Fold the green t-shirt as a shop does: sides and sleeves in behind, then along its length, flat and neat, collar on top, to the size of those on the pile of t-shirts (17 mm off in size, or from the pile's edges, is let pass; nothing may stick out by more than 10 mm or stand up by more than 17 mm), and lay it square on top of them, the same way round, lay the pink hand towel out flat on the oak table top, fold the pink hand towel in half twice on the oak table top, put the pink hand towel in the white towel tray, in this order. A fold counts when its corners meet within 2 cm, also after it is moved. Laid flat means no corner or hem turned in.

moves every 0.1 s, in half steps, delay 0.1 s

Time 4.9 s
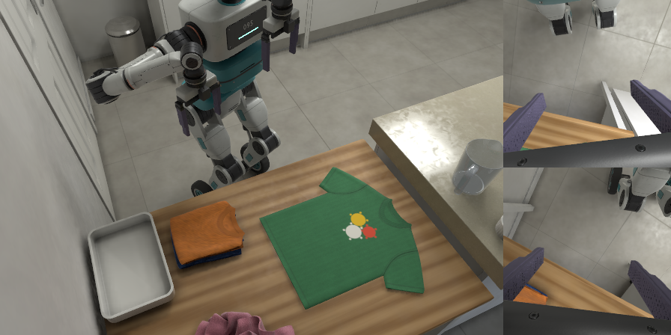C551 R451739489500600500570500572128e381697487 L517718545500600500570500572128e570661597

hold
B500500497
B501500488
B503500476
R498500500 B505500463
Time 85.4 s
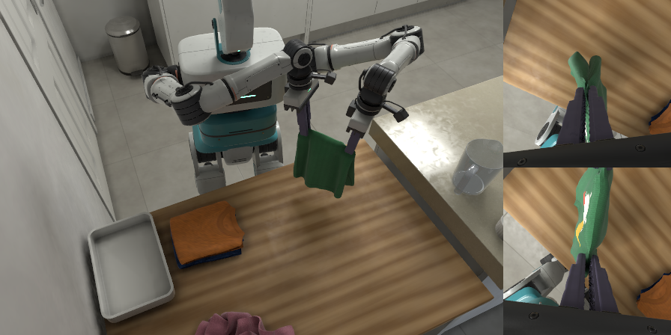C551 R532720458515598491448500415007e454671437 L562721439492600505448500414006e606672497

B500500423
L498500500498502500500 B500500421
B500500421
B500500421
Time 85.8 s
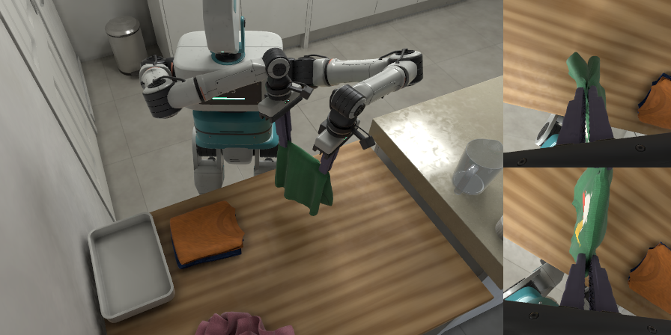C551 R514721445512598488428500431007e430671447 L538721419494600507427500431006e594672461

B500500424
B500500428
B500500433
B500500439
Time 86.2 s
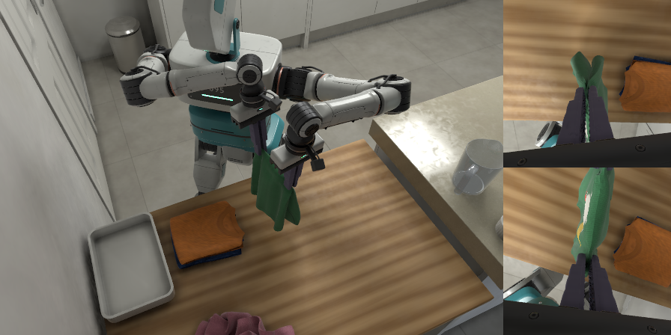C551 R498721439509598485415500447007e418671456 L516721409495600508415500447006e582672442

B500500446
L503500501 B500500455
B500500464
B500500474
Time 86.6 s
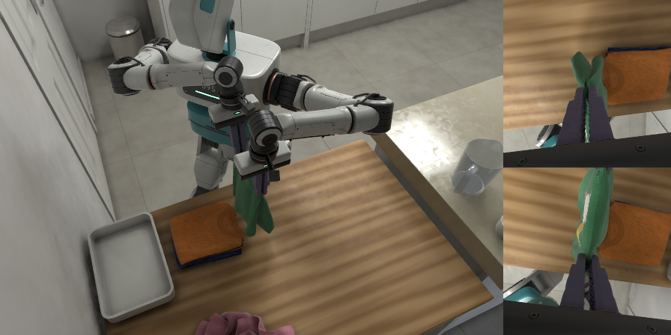C551 R484721437507598484408500462007e408671466 L497721404497600508407500462006e567672425

B500500484
R503500501 L503498501
hold
L502500499
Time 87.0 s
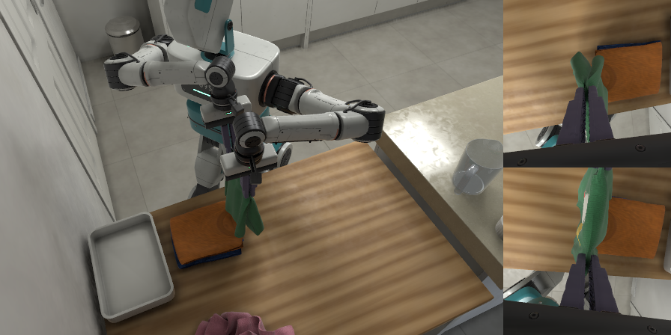C551 R479721437506598484406500467007e406671470 L491721403497600509405500467006e562672421

hold
hold
hold
hold
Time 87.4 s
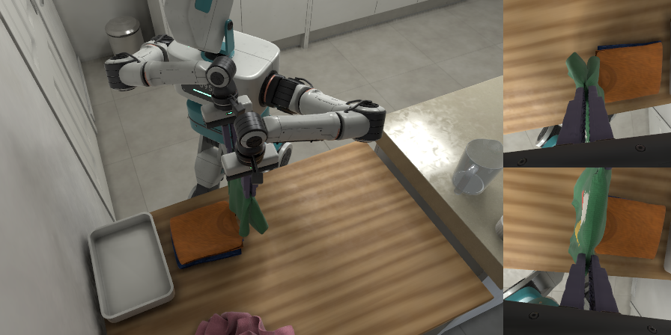C551 R480721437506598484406500467007e406671470 L491721403497600508406500467006e563672421

hold
hold
hold
hold
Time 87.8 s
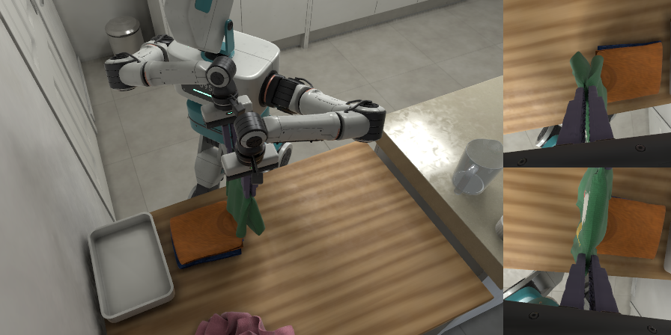C551 R480721437506598484406500467007e406671470 L491721403497600508406500467006e563672421

hold
hold
hold
hold
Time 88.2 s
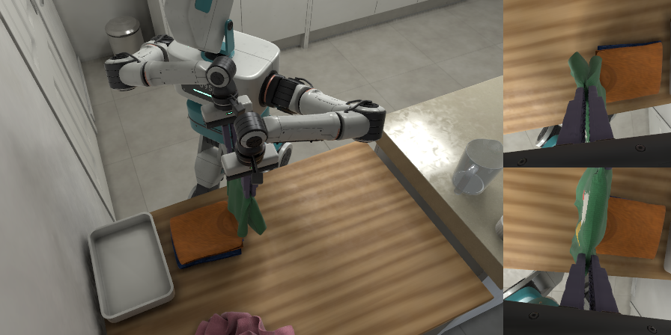C551 R480721437506598484406500467007e406671470 L491721403497600509406500467006e563672421

hold
R499502498501500497500 L500502500501500497500
R497506499502500495500 L497506499502500495500
R495510498504500491500 L495510498504500491500
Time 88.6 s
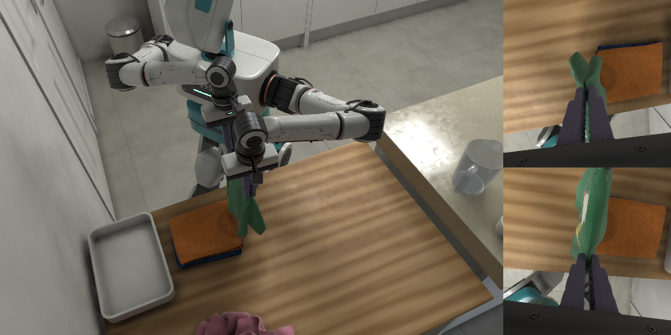C551 R480721437506598484406501467007e405671470 L491721403497600509406500467006e562672421

R494512497505500488500 L495512498505500488500
R494514497506500485500 L496514498506500485500
R495514498505500484500 L494514497505500484500
R494514497505500484500 L494516497505500484500
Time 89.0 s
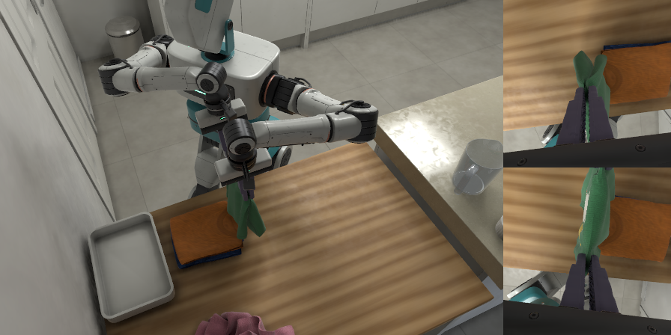C551 R478723436515598487406510467007e400675469 L491723403506599512406510467006e557670418

R494514497507500484500 L495516498505500484490
R494516497507500484500 L494516497505500484500
R494516497506500485500 L494514497506500485500
R494514497505500484500 L495514498506500485500
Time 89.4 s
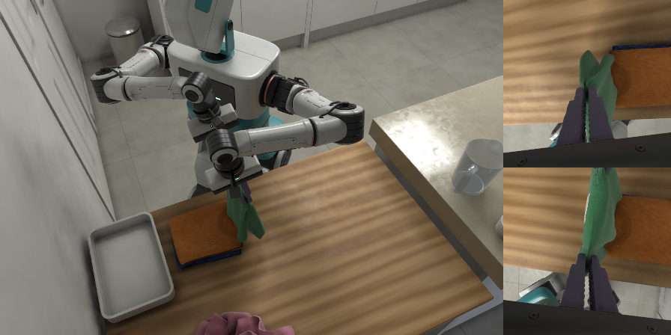C551 R477727436526596492408522467007e392682469 L489727402518597516408522467005e548668415

R495512498506500485500 L496512498504500486500
R495510498503500489500 L496510498503500489500
R496506498503500494500 L497508499502500492500
hold
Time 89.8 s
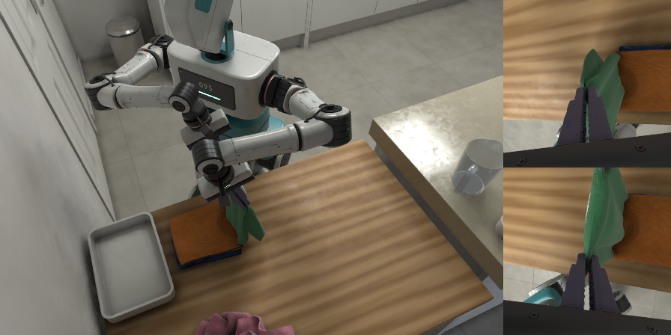C551 R476730435537593495411533468007e386689470 L488730401528594519411533468005e540668413

hold
hold
hold
R500502500
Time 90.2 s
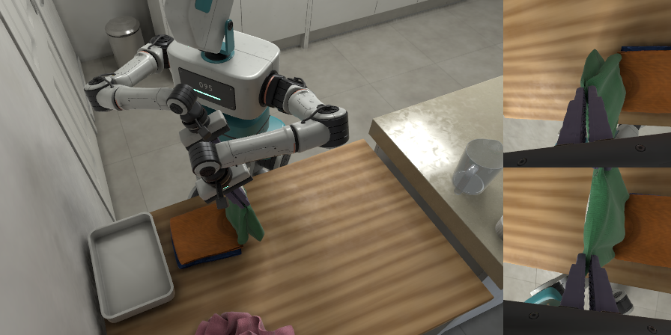C551 R476730435537593496411534468007e386689470 L488730401529594519411534468005e539668413

R500502500499500498500
hold
hold
hold
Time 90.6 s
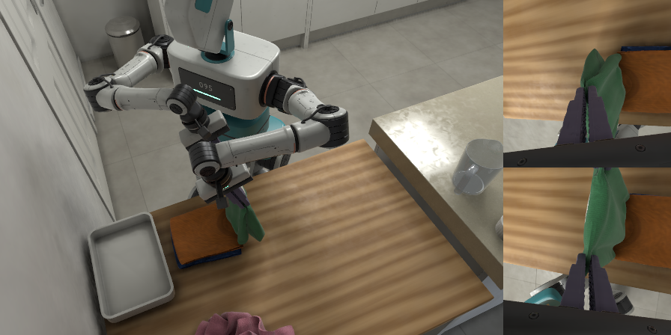C551 R476730435538593495412534468007e386690470 L488730401529594519411534468005e539668413

L500500500502500499500
hold
hold
hold
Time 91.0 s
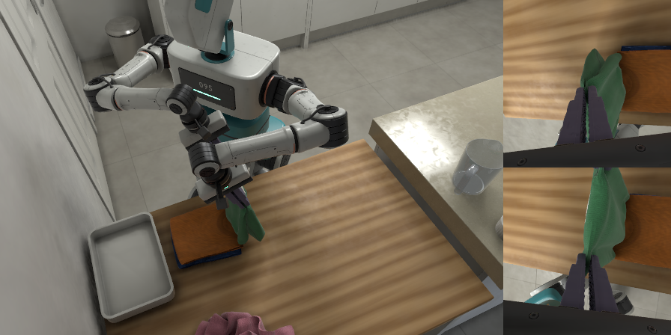C551 R476730435538592495412534468007e386690470 L488730401529594520412534468005e539668413

hold
R504502502 L505502502
R509504504 L508504502
R511508503 L509510504
R506514503 L506514503
R498518501 L499516498
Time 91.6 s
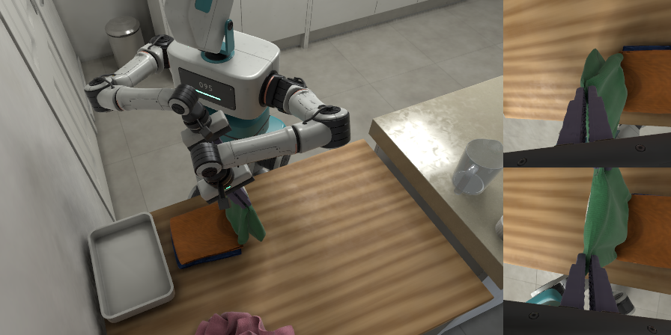C551 R477731435538593495412534468007e387690470 L489731402529594520411534468005e541668413

R488518495 L488518495
R480516493 L480516493
R476514490 L476514490
R476514490 L476514490
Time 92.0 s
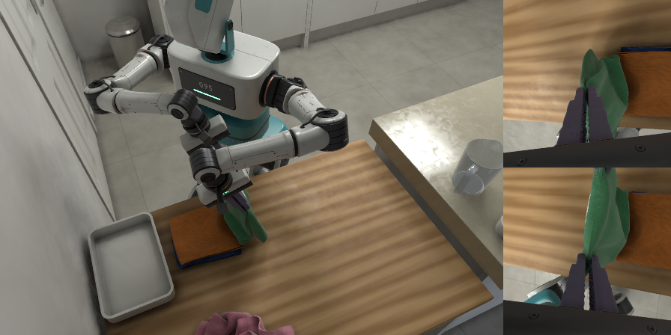C551 R475735435538592495412534468007e385692470 L487735401529593520412534468005e539670412

R476516490 L476516490
R476516490 L476516490
R476516490 L477518492
R477516492 L477516492
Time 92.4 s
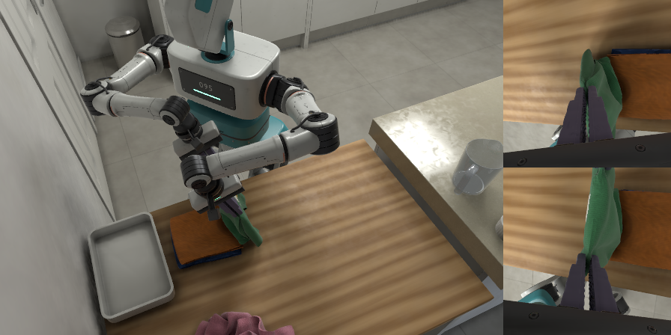C551 R470738433538592495412534468007e381695472 L482738399529593520412535469005e533671410

R477518492 L479518491
R479518491 L478518490
R479518491 L479518491
R479520491 L478518494
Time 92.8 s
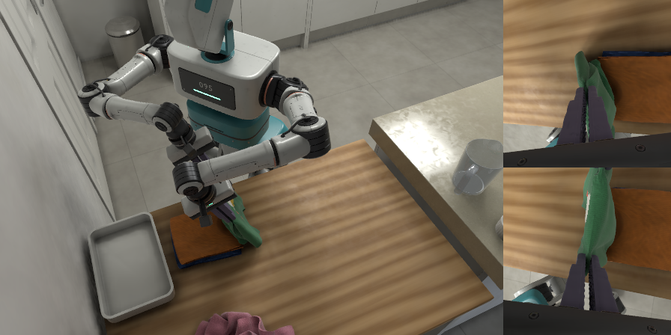C551 R465742431538592495412534468007e378698473 L477742397529593520412534469005e528672409

R480520493 L480520493
R480520493 L479520491
R479520491 L479520491
R479520491 L480520493498500501500
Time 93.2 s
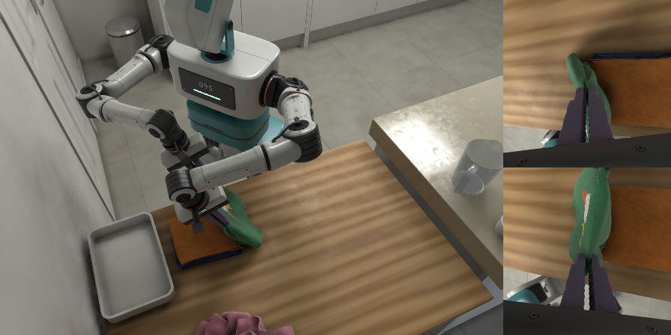C551 R460746429538592495412534468007e375700475 L473746395529593520412535469005e523675408

R480520493 L482520492
R483520494 L482518492
R483518494 L483518494
R485512494 L486514496
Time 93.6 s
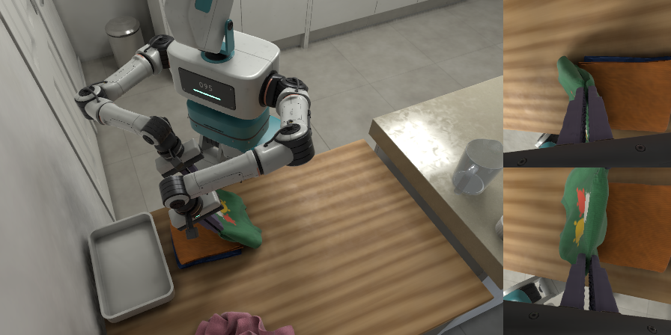C551 R456750428538592495412534468007e373703476 L468750394529594519411534468005e518677407

R491508496 L491510496
R496504498 Le492496502
hold
hold
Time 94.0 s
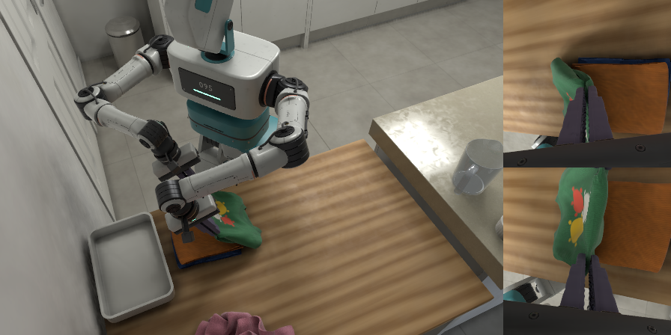C551 R454753427538592495412534468007e372704477 L466753393529594519411534468005e516678407

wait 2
R500500500
R497504499 L497502499
R494506497 L492506498
R488512495 L486512496
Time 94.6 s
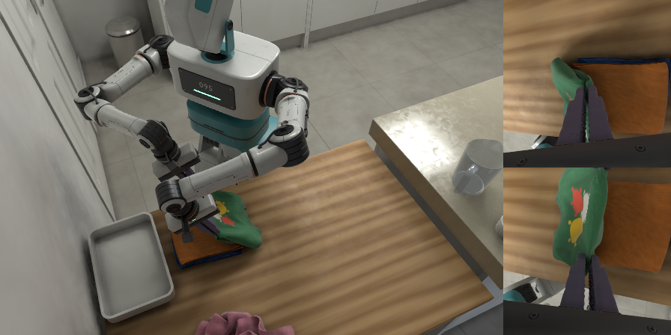C551 R454753426538593495412534468007e372705477 L466753393529594519411534468005e516677407

R484514495 L485516494
R483516494 L483518494
R482518492 L482518492
R480520493 L480518493
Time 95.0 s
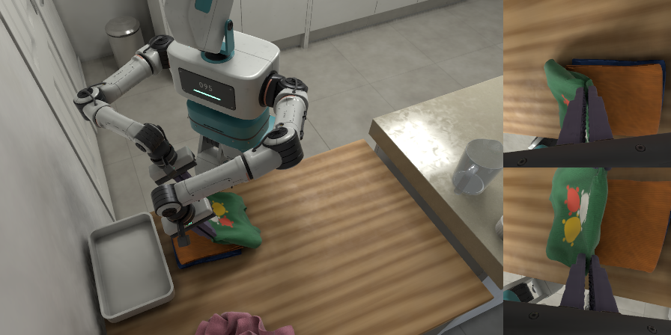C551 R451756425538592495412534468007e370706478 L463756392529594520411534468005e512679407

R480520493 L480518493
R480520493 L480518493
R480518493 L482520492
R480518493 L482520492
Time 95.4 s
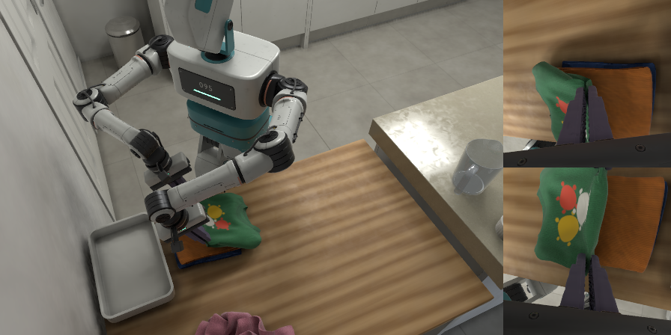C551 R446760424538592495412534468007e369709480 L459760390529594519411534468005e507682407

R482518492 L480518493
R482518492 L480518493
R482520492 L482518492
R482520492 L483520494
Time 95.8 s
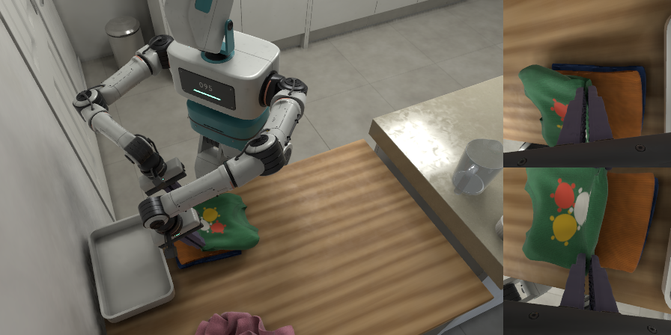C551 R442764422538592495412534468007e367711481 L454764389529594520411534468005e501686407

R482520492 L482520492
R480520493 L482520492
R480520493 L482520492
R483518494 L483520494
